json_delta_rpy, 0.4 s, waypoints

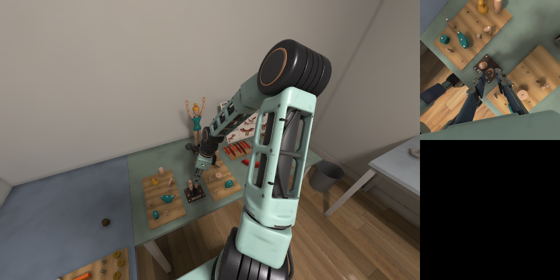R 453 -38 132, 14 24 -96, 87 -50 0, 29. Base. Camera -3 100 767, 70 -32 -64, -41 -91 0

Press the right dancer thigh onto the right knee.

{"arm": {"position": {"x": 32.3, "y": -25.7, "z": 20.0}, "rotation": {"roll": 0.1, "pitch": -0.1, "yaw": 0.1}}, "base": {"forward": -0.3, "left": 0.1, "turn_left": 0.0}}
